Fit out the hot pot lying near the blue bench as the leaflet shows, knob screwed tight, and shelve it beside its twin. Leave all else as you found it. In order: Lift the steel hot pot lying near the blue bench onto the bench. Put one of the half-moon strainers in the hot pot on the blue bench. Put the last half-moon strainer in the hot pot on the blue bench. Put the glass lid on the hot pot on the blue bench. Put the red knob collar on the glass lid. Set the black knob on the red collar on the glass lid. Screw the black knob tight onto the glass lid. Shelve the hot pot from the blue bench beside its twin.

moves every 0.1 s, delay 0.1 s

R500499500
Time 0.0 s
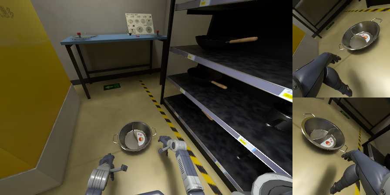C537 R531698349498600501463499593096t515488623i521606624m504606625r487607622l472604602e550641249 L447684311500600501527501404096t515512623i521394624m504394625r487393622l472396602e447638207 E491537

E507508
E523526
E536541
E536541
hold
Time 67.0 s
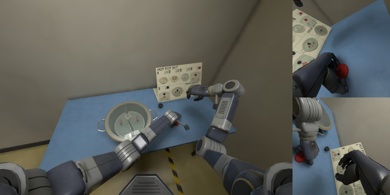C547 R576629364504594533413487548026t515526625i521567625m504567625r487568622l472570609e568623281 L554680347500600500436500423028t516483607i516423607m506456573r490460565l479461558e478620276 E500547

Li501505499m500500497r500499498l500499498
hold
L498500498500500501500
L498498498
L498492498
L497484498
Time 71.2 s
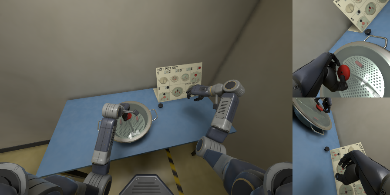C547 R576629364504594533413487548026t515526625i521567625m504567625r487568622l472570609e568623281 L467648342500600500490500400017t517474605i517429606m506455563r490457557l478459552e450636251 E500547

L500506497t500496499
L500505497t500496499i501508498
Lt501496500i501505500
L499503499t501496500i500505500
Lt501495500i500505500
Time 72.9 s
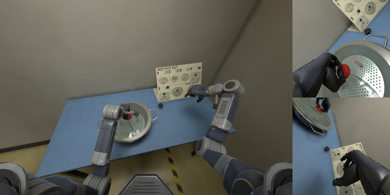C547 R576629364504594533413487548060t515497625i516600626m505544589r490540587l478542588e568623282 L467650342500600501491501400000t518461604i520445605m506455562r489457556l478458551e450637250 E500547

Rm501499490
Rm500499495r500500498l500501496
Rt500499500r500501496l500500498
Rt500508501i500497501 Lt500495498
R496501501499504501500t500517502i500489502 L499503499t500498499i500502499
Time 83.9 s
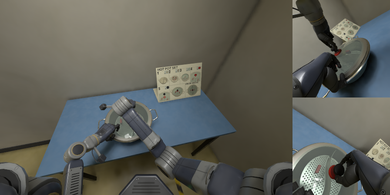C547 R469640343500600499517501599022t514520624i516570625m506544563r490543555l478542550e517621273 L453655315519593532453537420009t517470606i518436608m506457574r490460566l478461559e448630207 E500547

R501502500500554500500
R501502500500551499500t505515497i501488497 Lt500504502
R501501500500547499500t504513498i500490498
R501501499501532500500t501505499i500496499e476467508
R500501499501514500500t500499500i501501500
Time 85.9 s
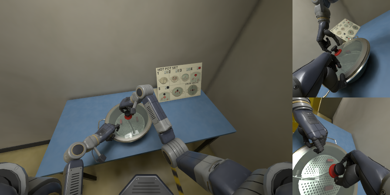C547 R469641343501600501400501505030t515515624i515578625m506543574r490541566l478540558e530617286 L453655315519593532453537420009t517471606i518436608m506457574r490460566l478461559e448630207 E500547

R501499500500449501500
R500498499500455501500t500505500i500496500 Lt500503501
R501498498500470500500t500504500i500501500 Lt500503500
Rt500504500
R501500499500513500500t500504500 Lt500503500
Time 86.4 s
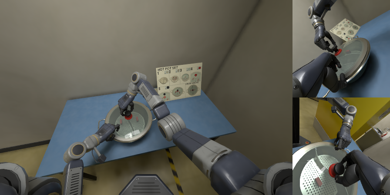C547 R469640343500600500425500434023t515521624i515576625m506543574r490540566l479539560e525600299 L453655315519593532453537420009t518471605i518436608m506457574r490460566l478461559e448630206 E500547

R501500499500534500500t500502500i500497500 Lt499502500
R501500499500545500500t501507498i501491499m500500498r500500498l500500498
R501500499500551500500t502512497i502486498m500500497r500500497l500500497e508541464
R501500499500554500500t502513497m500500497r500500497l501500497 Lt500502501
R500500498500555500500t502514497i501487498m500500497r500500497l501501497
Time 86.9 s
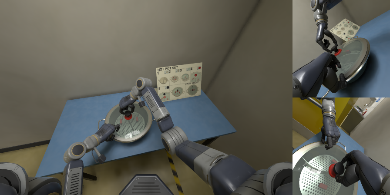C547 R469640343501600500400501502021t514523624i516574625m506543572r490540564l479539558e530620283 L453655315519593532453537420010t517471604i518436608m506457574r490460566l478461559e448630206 E500547

R500500499500555500500m500500497r500500497
R500500499501555500500t503515497m500500497r500500497l500500498 Lt500502501
R499500499501555500500m500500497r500500497l500500498
R499500500500555500500 Lt500503501
R499500500500555499500m500500497r500501498l500501498
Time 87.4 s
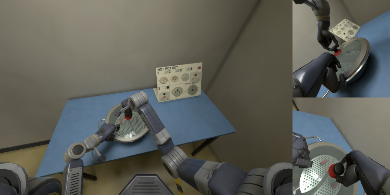C547 R469640343499600499452500588020t513523624i515573625m506543567r490540559l479540554e527627270 L453655315519593532453537420011t517472604i518436608m506457574r490460566l478461559e448630207 E500547

R499500500500555499500
R499500500500555499500
R500500501500556499500t504515497m500501498r499501498l500501499
R500500501500555499500 Lt501502501
R500500501500554498500
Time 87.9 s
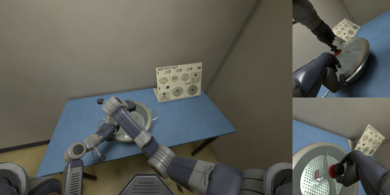C547 R469640343499600499552501585022t512521624i515572625m506544564r490541557l478541552e510615274 L453655315519593532453537420012t517473604i518436608m506457574r490460566l478461559e448630207 E500547

R500499501500544498500t503509499i501494499
R501499501500526499500t501501500i500499500m500500501r500500501 Lt500503501
R501499501500502500500t501499500i500501500
R501500501500476500500t501498500i500502500
R501500500500458500500t502497500i501504500 Lt499503502
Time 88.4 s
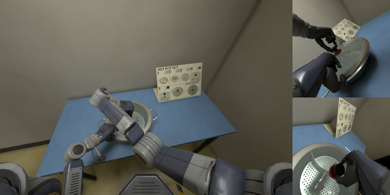C547 R469640343499600500584501555025t511519624i515573625m506544564r490541557l478541552e505608276 L453655315519593532453537420013t518474604i518436608m506457574r490460566l478461559e448630207 E500547

R502500499500449500500t501497500i500504500
R501499499500446500500t500497500 Lt499502501
R501499499500445500500t501498500m500499502r500499501l500499501 Lt499504502
R500499499501445500500m500499505r500498503l500498504 Lt499502501
R500499499501445500500t502500500m500499507r500499506l500499503 Lt499504502
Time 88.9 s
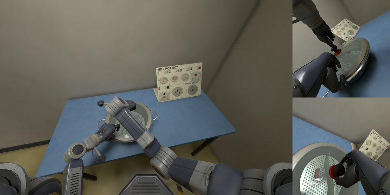C547 R469641343500600499500501600030t513515624i515577625m506544565r490540558l478541552e523625270 L453655315519593532453537420014t517475604i518436608m506457574r490460566l478461559e448630207 E500547

R501499499500445500500m500500506 Lt500503501
R501499500500446500500m500500505l501500502 Lt500504502
R501499500500446501500r500500502 Lt500503501
R500499500499445501500t501501500r500500502l500500502e502486525 Lt500505502
R500499500499445500500r500500502l500500502 Lt500504501
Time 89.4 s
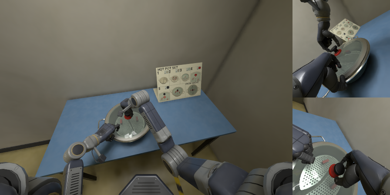C547 R469641343501600500413501550030t514515624i515577625m506543574r490540564l479540556e530624277 L453654315519593532453537420015t517476604i518436608m506457574r490460566l478461559e448630207 E500547

R500498500500445500500 Lt500504502
R501499500500445500500t500505500i500495500l501499502 Lt501504501
R501499499499449501500 Lt501505501
R501499499499453501500t500505500i501500500 Lt502503501
R501499499500466500500t500504500i501501500 Lt502503501
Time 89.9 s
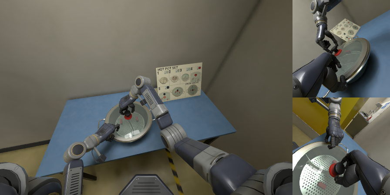C547 R469641343500600500412500453025t515520624i514576625m506543574r490540566l479539559e526604297 L453654315519593532453537420015t517477605i518436608m506457574r490460566l478461559e448630206 E500547

R502499499501482500500t500504500i500501500 Lt502504501
R502499498500492500500t500504500 Lt501504501
Rt500504500 Lt501504501
Rt500500499i500498500 L501503499
Rt500505499i501493499r500501499
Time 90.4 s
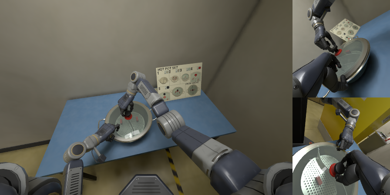C547 R469640343500600500427500432022t515523624i515577626m506543574r490540566l479539559e524598300 L453654315519593532453537420015t519477605i518436608m506457574r490460566l478461559e448630206 E500547

Rt501511497i502487498m500500497r500500497l500500498 Lt501504501
Rt501514497i502485498l501500497
Rt501514497m500500497r500500497
R499500500m500500497r500500497l501501497
Rm500500497r500500497
R500500499m500500497r500500497l500500498
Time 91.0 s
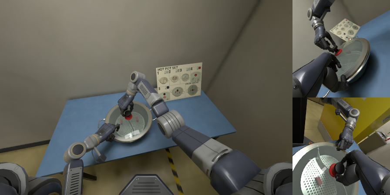C547 R469640343500600500427500432020t516524624i516575626m506543569r490540561l479539555e524598300 L453654315519593532453537420015t520477605i518436608m506457574r490460566l478461559e448630206 E500547

Rm500500497r500501497l500500498
hold
Rm500500497r500501498l500501498
Lt500503501
hold
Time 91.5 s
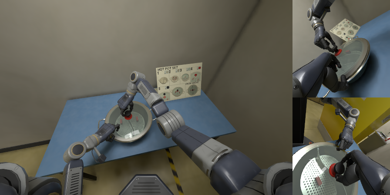C547 R469640343500600500427500432020t515524624i516575626m506543564r490541557l479540552e524598300 L453654315519593532453537420015t520477605i518436608m506457574r490460566l478461559e448630206 E500547

R500500499501504500500m500501499r499501499l500501499
R501500499501520500500
R501500499500535500500 Lt499503501
R501500499500544500500m500501499r500502499
R501500499500551500500
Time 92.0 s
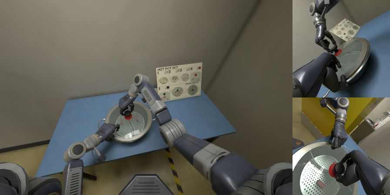C547 R469640343501600500404501472020t514524624i516575626m506544563r490542556l478541551e529612291 L453654315519593532453537420015t519476605i518436608m506457574r490460566l478461559e448630206 E500547

R501500499500554500500
R500500499500555500500t503515497e502528462
R500500499501555500500
R500500500501555500500
R500500500500555500500
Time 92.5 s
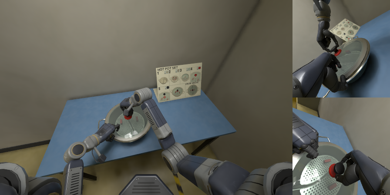C547 R469640343500600500427500569021t515524624i516575626m506545562r490543556l478541551e530626273 L453655315519593532453537420015t518476605i518436608m506457574r490460566l478461559e448630207 E500547

R500500500500555500500 Lt500504501
R500500500500555499500
R500500501500555499500
R500500501500555499500
R500500501500556499500t503516496i500489497
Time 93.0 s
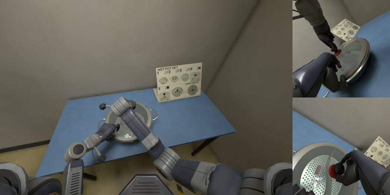C547 R469640343499600499523501597021t515523625i516573626m506545562r490543556l478541551e518622271 L453655315519593532453537420015t518476605i518436608m506457574r490460566l478461559e448630207 E500547

R500500502500555499500 Lt501504501
R501500501500552499500
R501499501500544499500t503510498i501495499
R501499500500527499500t501502500i501499500
R502499500500505499500t501499500i501501500
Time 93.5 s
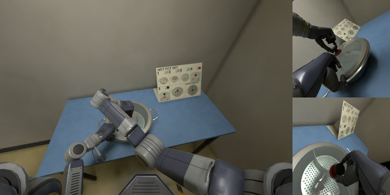C547 R469641343500600500588500548023t513522624i515574625m506545562r490543556l478541551e502604277 L453655315519593532453537420014t519476605i518436608m506457574r490460566l478461559e448630207 E500547

R502499501500478500500t501498500i500502500
R502500500499459500500t501497500i500503500 Lt500504501
R502500499499450499500t501495500i500504501m500499502r500499501l500499501
R501499499500447500500i500502501m500499506r500499502l501498503
R500499498500445500500r500498506l501498505
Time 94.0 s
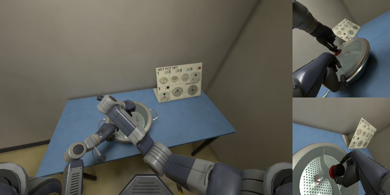C547 R469641343500600499533501594030t514516625i515578626m506544565r490542557l478540552e515620271 L453655315519593532453537420015t519476605i518436608m506457574r490460566l478461559e448630207 E500547

R500499498501445500500t501500500m500500506r500499504
R501499499501445501500m500500506r500499506
R501499500500445500500r500499505l500500502 Lt499504501
R501499500500446500500m500500503r500499503
R501499500500446501500r500500502l500500502
